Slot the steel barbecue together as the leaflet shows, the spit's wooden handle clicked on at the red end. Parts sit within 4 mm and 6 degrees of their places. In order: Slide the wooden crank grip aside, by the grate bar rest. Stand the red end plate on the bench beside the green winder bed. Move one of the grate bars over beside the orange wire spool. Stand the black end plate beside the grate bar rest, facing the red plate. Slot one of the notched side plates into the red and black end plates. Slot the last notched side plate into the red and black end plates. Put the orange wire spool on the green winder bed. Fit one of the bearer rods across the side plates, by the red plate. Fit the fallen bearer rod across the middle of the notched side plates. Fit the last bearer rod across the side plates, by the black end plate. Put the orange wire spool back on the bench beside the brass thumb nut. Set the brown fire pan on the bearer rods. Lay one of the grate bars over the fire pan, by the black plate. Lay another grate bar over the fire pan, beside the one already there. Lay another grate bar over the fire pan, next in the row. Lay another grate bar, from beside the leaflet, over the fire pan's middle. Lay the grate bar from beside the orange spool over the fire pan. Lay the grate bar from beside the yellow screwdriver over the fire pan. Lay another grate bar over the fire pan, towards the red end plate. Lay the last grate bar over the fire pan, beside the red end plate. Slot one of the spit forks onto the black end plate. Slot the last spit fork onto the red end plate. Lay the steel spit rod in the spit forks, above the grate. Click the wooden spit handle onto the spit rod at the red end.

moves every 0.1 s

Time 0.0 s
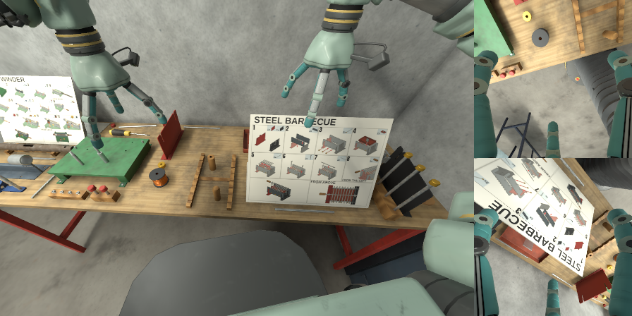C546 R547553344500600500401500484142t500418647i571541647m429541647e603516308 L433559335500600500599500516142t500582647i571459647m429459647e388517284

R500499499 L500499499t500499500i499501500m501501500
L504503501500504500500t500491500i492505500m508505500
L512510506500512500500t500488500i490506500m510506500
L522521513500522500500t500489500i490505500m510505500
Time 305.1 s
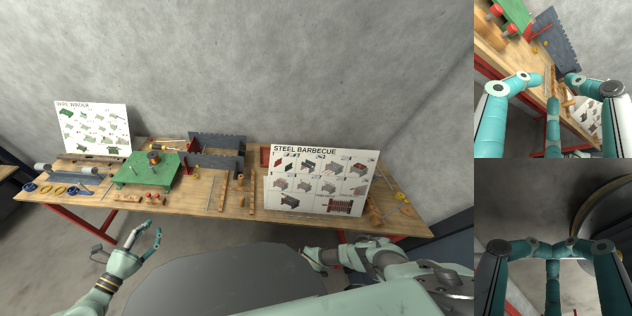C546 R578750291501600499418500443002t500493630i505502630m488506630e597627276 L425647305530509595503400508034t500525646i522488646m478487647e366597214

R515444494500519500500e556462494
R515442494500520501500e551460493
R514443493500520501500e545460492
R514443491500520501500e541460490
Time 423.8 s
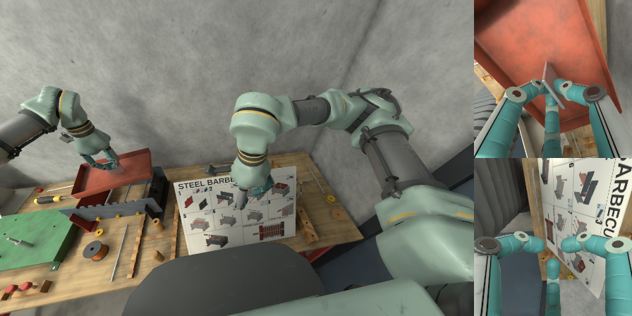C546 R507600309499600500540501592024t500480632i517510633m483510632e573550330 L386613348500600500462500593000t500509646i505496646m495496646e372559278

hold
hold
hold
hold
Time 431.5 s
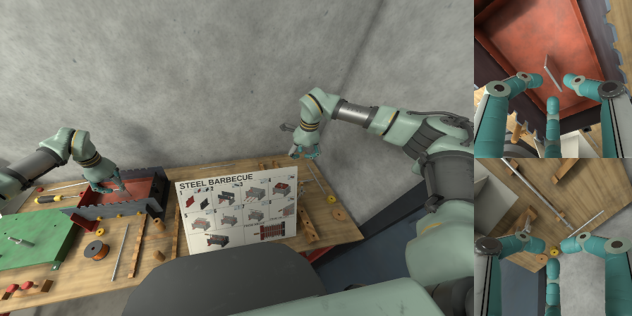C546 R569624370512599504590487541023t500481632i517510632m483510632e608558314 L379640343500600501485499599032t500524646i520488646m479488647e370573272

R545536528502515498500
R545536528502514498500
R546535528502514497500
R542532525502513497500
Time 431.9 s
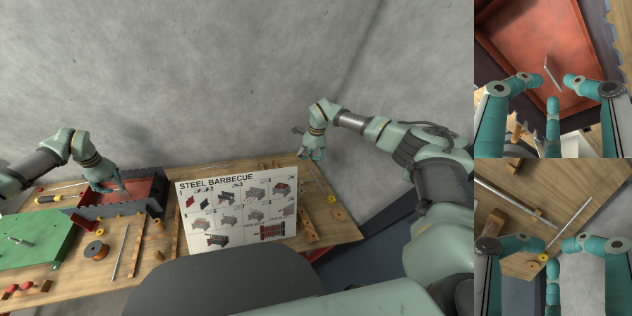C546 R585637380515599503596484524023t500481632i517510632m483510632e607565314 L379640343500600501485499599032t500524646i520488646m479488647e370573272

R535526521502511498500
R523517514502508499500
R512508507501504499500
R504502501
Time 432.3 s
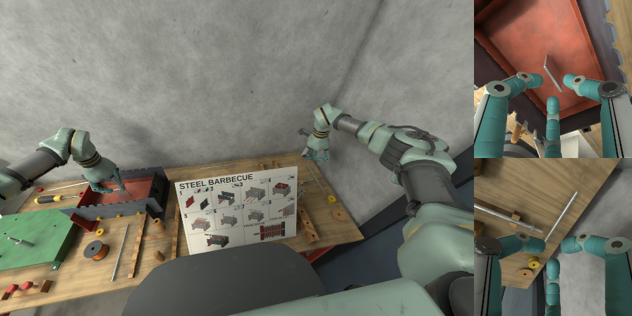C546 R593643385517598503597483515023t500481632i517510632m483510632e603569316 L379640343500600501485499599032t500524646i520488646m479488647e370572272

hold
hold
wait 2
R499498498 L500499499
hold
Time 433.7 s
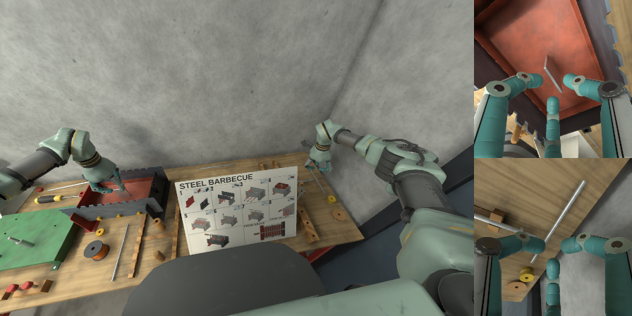C546 R601661382517598503597482515023t500481632i517510632m483510632e603577314 L379640343500600501485499599032t500524646i520488646m479488647e370573272

R518546493
R513542496
R507531498
R504521498
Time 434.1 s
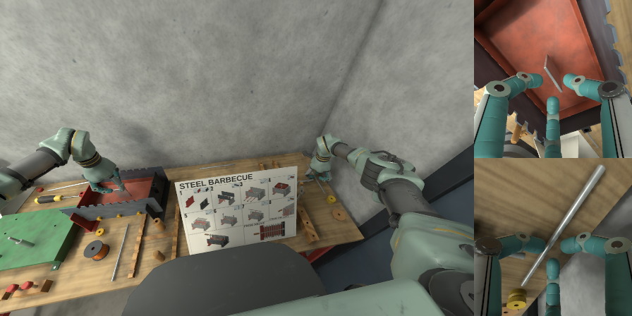C546 R605675381516599503598483514023t500481632i517510632m483510632e598587314 L379640343500600501485499599032t500524646i520488646m479488647e370573272

R501509499
hold
Rt500499501
R500499498
hold
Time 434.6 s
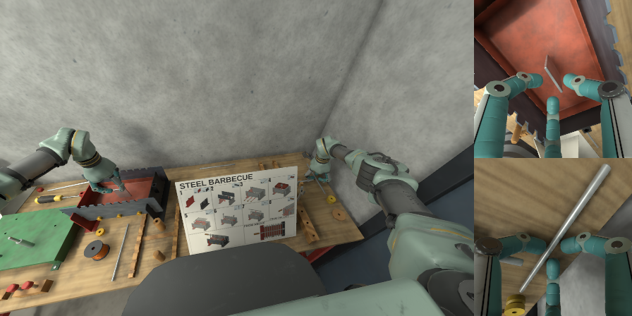C546 R606677381516599503598483515023t500482632i517510632m483510632e596588314 L379640343500600501485499599032t500524646i520488646m479488647e371573272

Rt500502501i497498500m503498500
Rt500503501i496497500m504497500
Rt500503501i496497500
Rt500503501i496497500m504498500
Rt500503501i496498500m504498500
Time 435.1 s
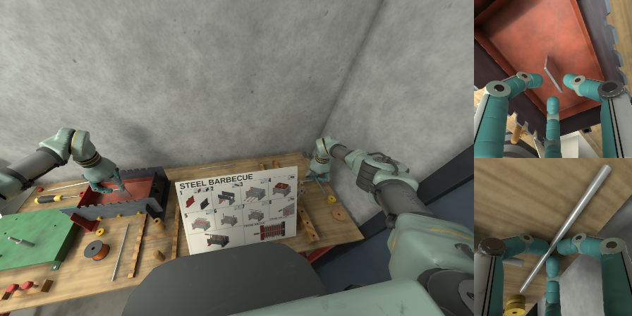C546 R606677381516599503598483515014t500485632i512507633m487508632e596588314 L379641343500600501485499599032t500524646i520488646m479488647e371573272

Rt500503501i495498500m504498500
Rt500499501i495497500m504497500
Rt500498500i495497500m504497500
Ri495496500m504497500
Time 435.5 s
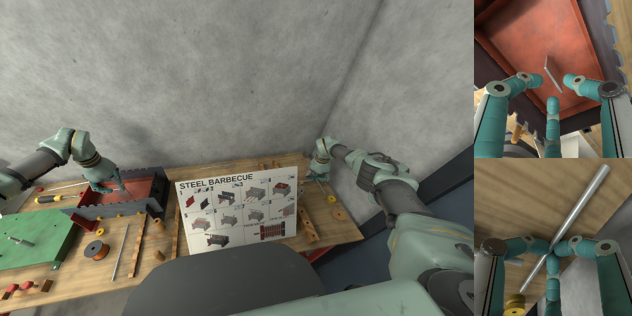C546 R606677381517599503597483514007t500486633i508505633m491506633e596588314 L379640343500600501485499599032t500524646i520488646m479488647e371573273

Rm505497500
Ri499498499m503498499
Rt500504498i495496495m505497496
Rt500505498
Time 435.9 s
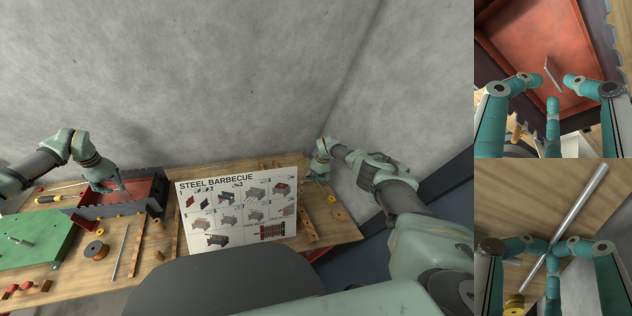C546 R606677381517599503597483514004t500485632i506504634m493504633e596588314 L379640343500600501485499599032t500524646i520488646m479488647e371573272

hold
hold
R500495498i494496495m505496496 L500486499500501500500
R500489498t500505498i493495495 L500474496500502500500
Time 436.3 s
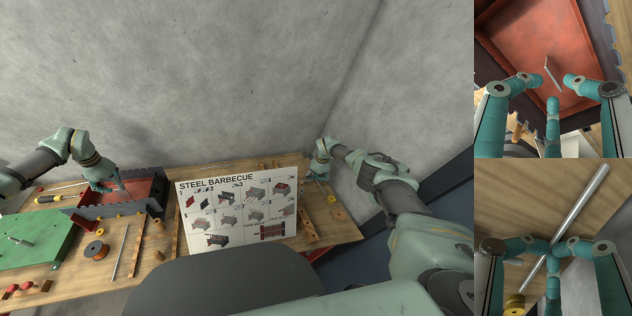C546 R606676381517599503597483515004t500486632i506504633m493504633e596588314 L379639343500600501486499599032t500524646i520488646m479488647e371572272

R499479498t500505497i492495494m506495495 L502465484500505500500
R496469496t500506496m507495494 L506466467500509501500
R489458489i491494492m508495493 L510475451500512500500
R480449481t500507496 L513486441499513500500
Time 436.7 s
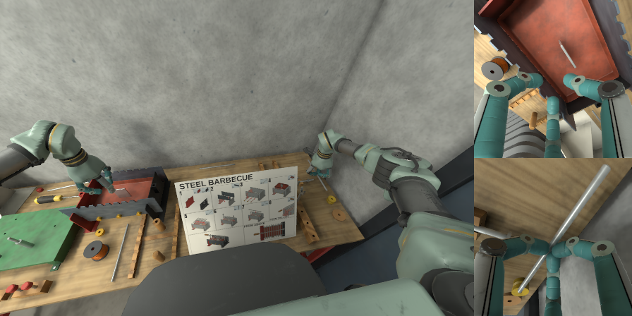C546 R604666379517599503597483515003t500486632i505504633m493504633e603582312 L381628332499600502497498600032t500524646i520488646m479488647e364566264

R475445476i490493491m509494492 L515499438499512500500
R472445475t500508495m510494492e523472490 L515509441499510500500
R472446476499500500500i489493490m510493491e516477493 L513517454499507499500
R473448478t500509495i488492490m511493491e511477496 L510521469
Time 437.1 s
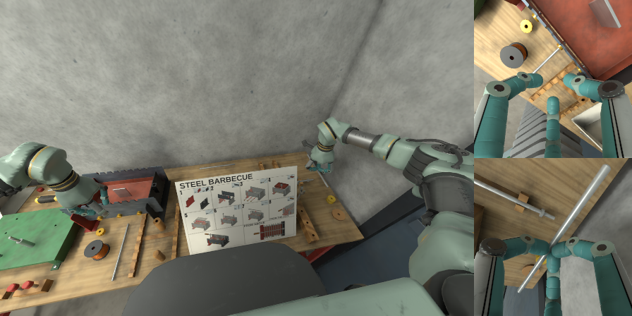C546 R594647371517598504597483515003t500486632i505504633m494504632e613572308 L386632314499600501508499600032t500524646i520488646m479488647e358565249

R477454481t500510494i488492489m512493490 L507516484
R482464484i487491488m512492489 L503508493500500500500
R489478489t500510493m513492488 L501501497
Rt500511493i486491487m513491488
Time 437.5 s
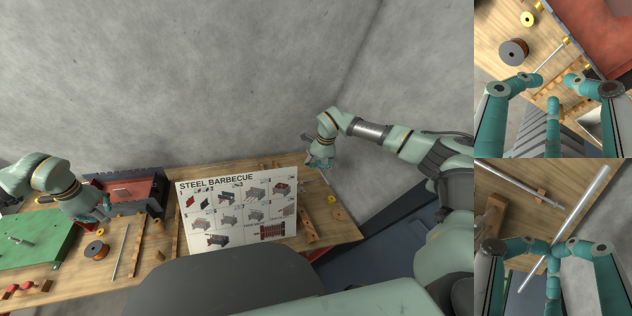C546 R588636366517598503597483515003t500487632i505504633m494505632e617565306 L387635311500600501509499600032t500524646i520488646m479488647e358567246

R499496498i485490486m514491487
Rt500512492i485490485
Ri484490485m515490486
R500499499t500513491i484489484m516490485
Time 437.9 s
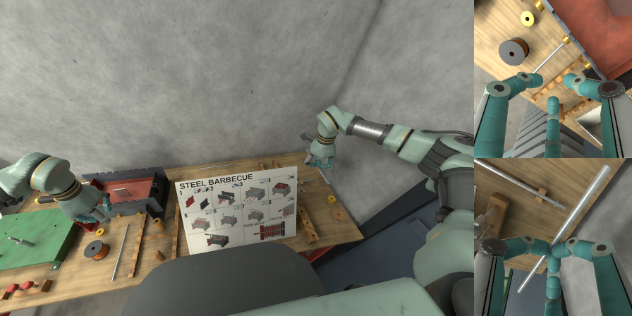C546 R588635366517599503597483515002t500487632i505504633m494505632e616565306 L387635311500600501509499600032t500524646i520488646m479488647e358567246

Ri483489483 B500501506
Rm517489484 B499502516
Rt500514490i482488482m517489483 B499504530
Ri482488481m518489482 B498505541
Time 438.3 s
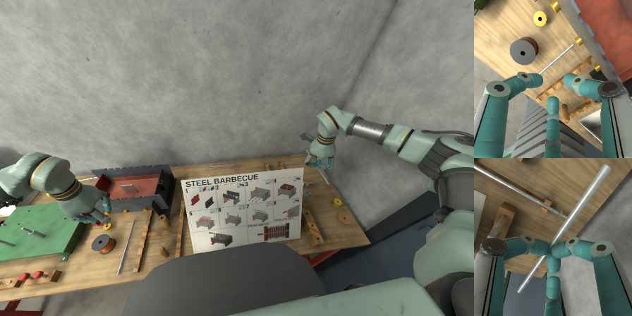C546 R588636366517599503597483515002t500487632i505504633m494505632e617565304 L387635311499600501509500600032t500524646i520488646m479488647e358567248

Rt500515489i481488480m518488481 B498506552
Rm519488481 B497507562
Rt500516488i480487479m519488480 B497508570
Ri480487478m520487479 B496509577
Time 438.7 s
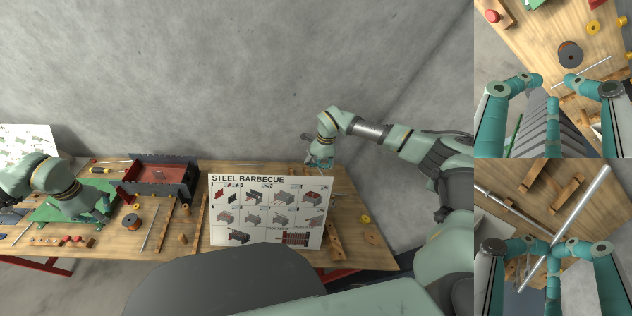C546 R588636366517599503597483515002t500487632i505504633m494505632e619565303 L387635310499600501509499600032t500524646i520488646m479488647e359567250

Rt500517487i479487477 B496509581
Ri479486477m521487478 B496509584
Ri478486476m521487477 B496510584
Rt500518486i478486475m522486476 B496510583
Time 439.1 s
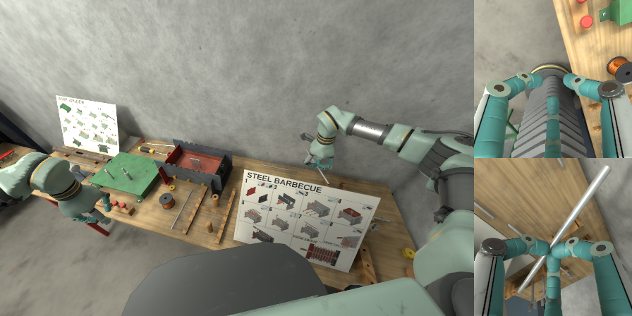C546 R588636366517599503597483515002t500487632i505504633m494505632e619565303 L387635310500600501509499600032t500524646i520488646m479488647e359567250

Ri478485474m522486475 B496509580
Rt500519485i477485473 L500499499 B496508575
Rm523486474 B496508567
Ri476485472m523485473 B497507559
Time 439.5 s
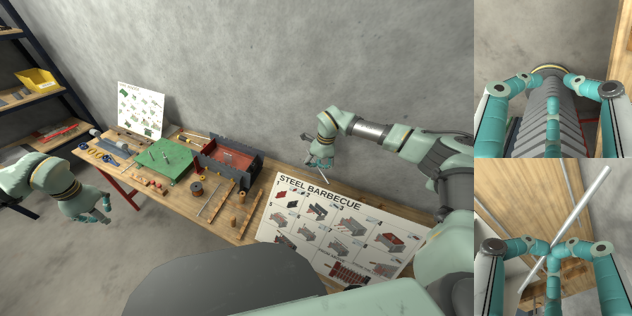C546 R588635366517599503597483515002t500487632i505504633m494505632e619565304 L387635311500600501509499600032t500524646i520488646m479488647e359567249

Rt500520484i476484471m524485472 B498506549
Ri475484470m524485471 B498504538
Rt500520483i475484469 B499503525
Rt500521483m525484470 B499501513
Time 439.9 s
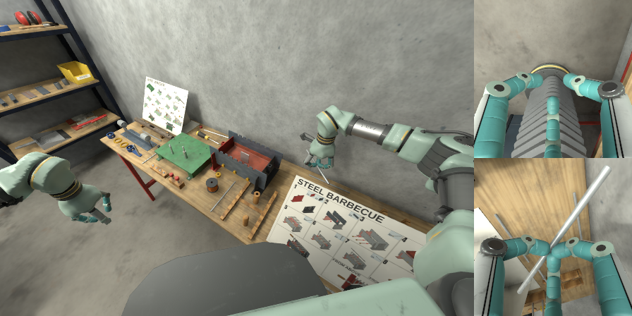C546 R588635366517598503597483515002t500487632i504504633m494505632e617565306 L387635311500600501509499600032t500524646i520488646m479488647e359567247

Rt500521482i474483468m525484469
hold
hold
hold
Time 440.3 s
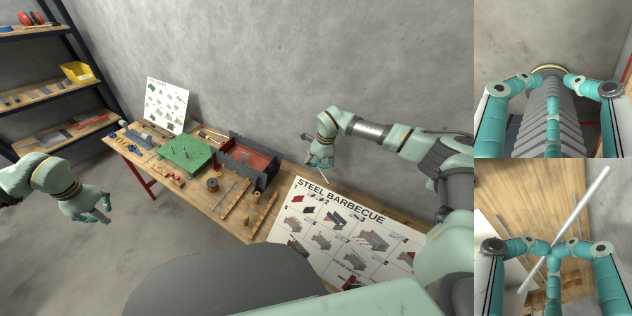C546 R588636366517599503597483515002t500487632i504504633m494505632e616565306 L387635311500600501509499600032t500524646i520488646m479488647e358567246

hold
R488496502500505501500
R475495505500510502500
R458493511500516504500
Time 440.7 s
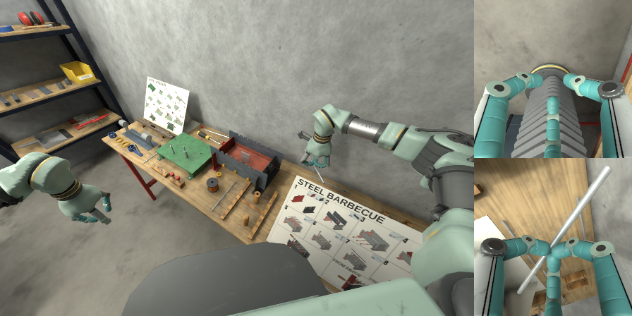C546 R583635368516599502598484508002t500487632i504504633m494505632e614565308 L387635311500600501509499600032t500524646i520488646m479488647e358567247

R448492514500521504500
R441491516501524505500
R438491515501525505500
R438493515502525506500
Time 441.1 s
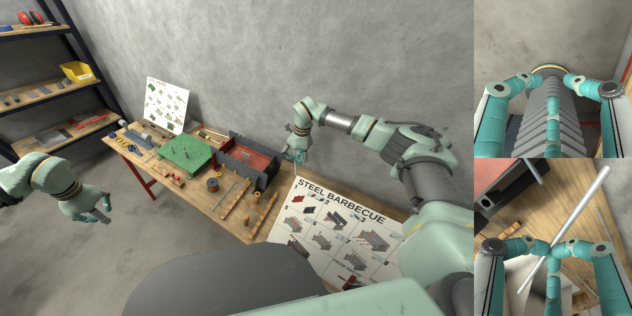C546 R562632373510600499597490479002t500487632i504504633m494505632e602566317 L387635311500600501509499600032t500524646i520488646m479488647e358567246

R439496514502525506500
R440499514502525506500
R441501514502525505500
R448502512502521504500
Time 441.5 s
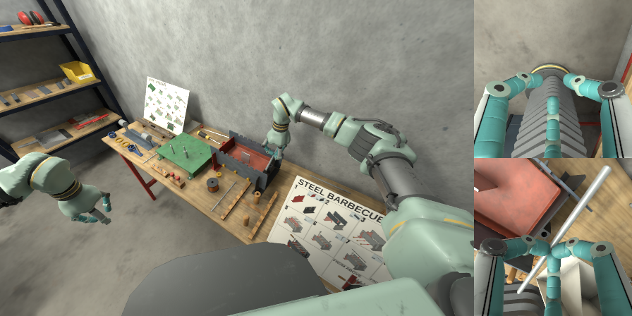C546 R541633379503600499587497451002t500487632i504504633m494505632e587570325 L387635311500600501509499600032t500524646i520488646m479488647e358567246

R459501509502517503500
R477500505502510502500
R491499501501505502500
R500499499
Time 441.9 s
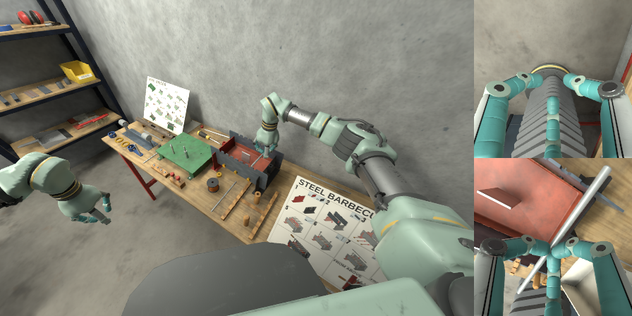C546 R532633381500600500580500440002t500487632i504504633m494505632e579571327 L387635310500600501509499600032t500524646i520488646m479488647e359567246

hold
hold
hold
hold
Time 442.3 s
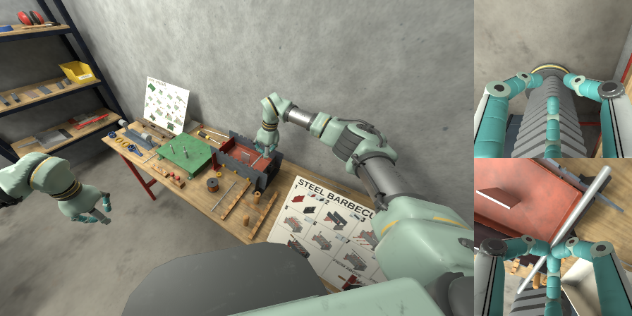C546 R532633381500600500580500440002t500487632i504504633m494505632e579572327 L387635310500600501509499600032t500524646i520488646m479488647e358567246

R501498499
R502498499
hold
hold
hold
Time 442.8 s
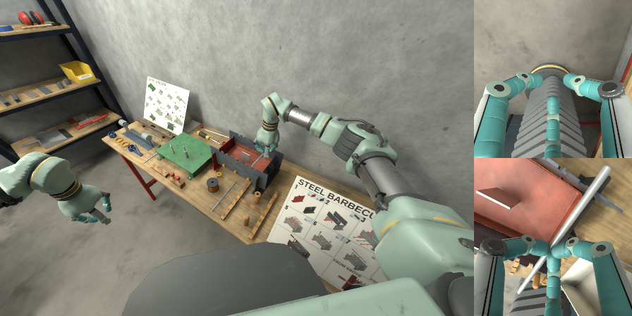C546 R533633381500600500580500441002t500487632i504504633m494505632e579571327 L387635310500600501509499600032t500524646i520488646m479488647e358567246

hold
R501504499
R501510499
R502517499500499500500e493514499
R502519500
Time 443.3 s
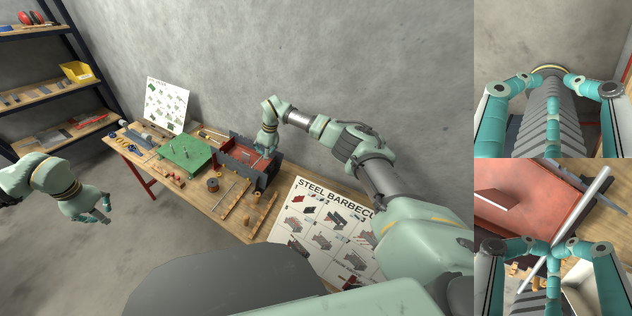C546 R533636381500600500581500441002t500487632i504504633m494505632e578573327 L387635310500600501509499600032t500524646i520488646m479488647e358567246

R502516500501499500500
R501511499
R501507499
R501506498
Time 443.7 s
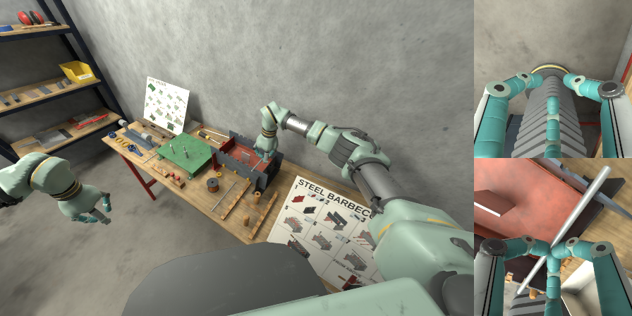C546 R533642381500600501581500442002t500487632i504504633m494505632e578577326 L387635310500600501509499600032t500524646i520488646m479488647e358567246

hold
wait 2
R501499499t500521483i475484468
Rt500516488i481487478m519488479
Rt500505496i496496493m505496493
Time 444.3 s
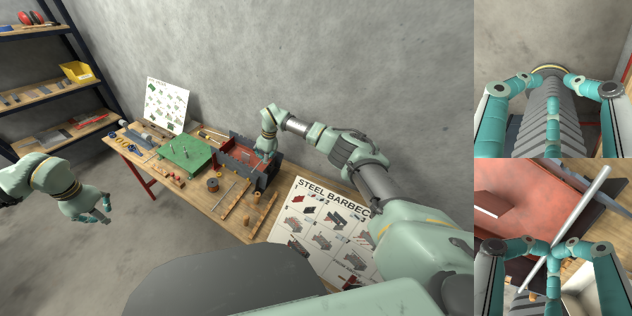C546 R533643382500600501581500441002t500487632i504504633m494505632e578578326 L387635310500600501509499600032t500524646i520488646m479488647e358567246

Rt500497500i508503499m493503499
Rt500496501i510504500m491503500
Rt500496502
hold
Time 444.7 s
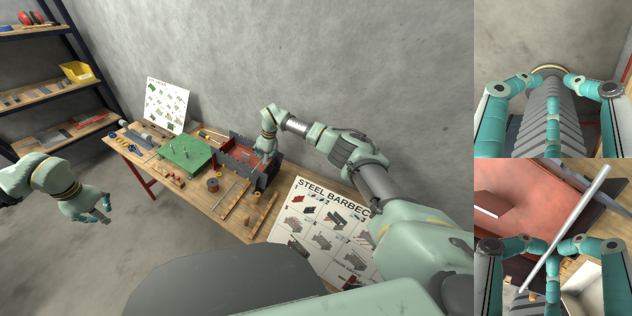C546 R533643382500600501581500441016t500483633i513508632m486507632e578578326 L387635311500600501509499600032t500524646i520488646m479488647e358567246

Rt500499500
R501498499
R501495499
R501491499
R501487498
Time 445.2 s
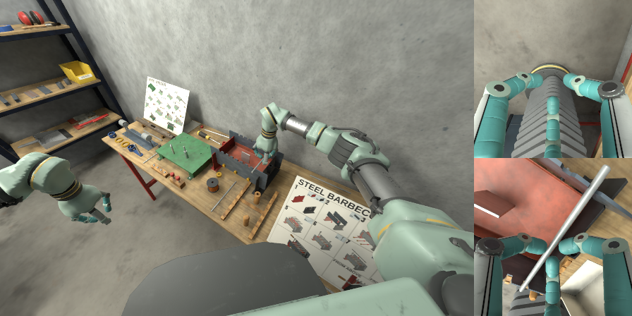C546 R533642382500600501581500441018t500483633i514508633m485508632e578577326 L387635311500600501509499600032t500524646i520488646m479488647e358567246

R501484498
R501481498
R502480499
R502485499
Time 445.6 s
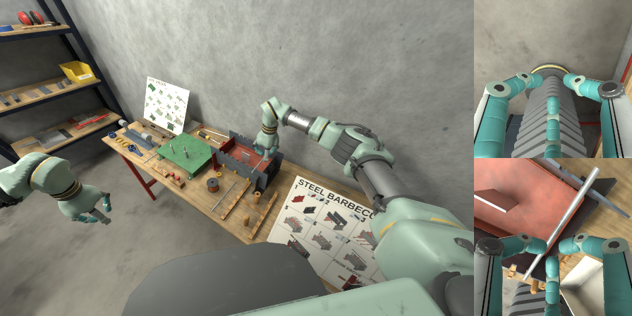C546 R533636382500600501581500441018t500483633i514508633m485508632e579574327 L387635311500600501509499600032t500524646i520488646m479488647e358567246

hold
hold
hold
hold
Re497490503
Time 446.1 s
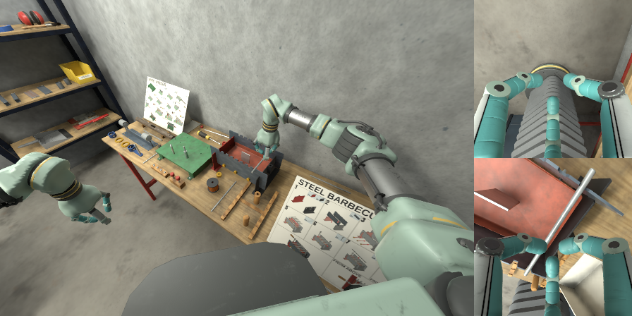C546 R533634381500600501581500441018t500483633i514508633m485508632e579573327 L387635311500600501509499600032t500524646i520488646m479488647e358567246

Re497484504
R501498499e497476505
Re495479505
R501498499500500500500e495478504
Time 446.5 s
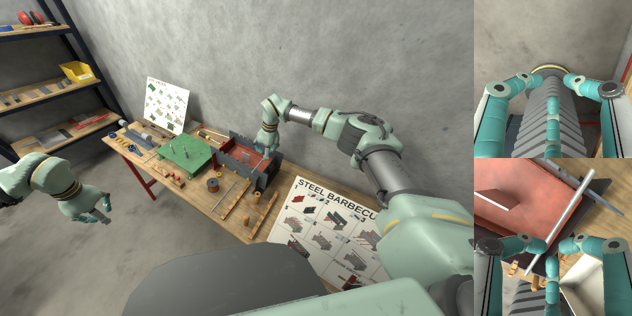C546 R533635382500600501581500441018t500483633i514508633m485508632e579566328 L387635311500600501509499600032t500524646i520488646m479488647e358567246

Re492479505
Re492478504
Re491480504
hold
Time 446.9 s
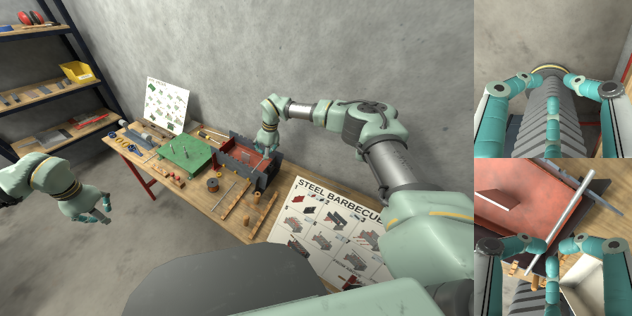C546 R533634382501600501581500441018t500483633i514508633m485508632e578558329 L387635311500600501509499600032t500524646i520488646m479488647e358567246

hold
hold
hold
R511500491499506500500t500498500i502501500m498502500
R522501483499512499500
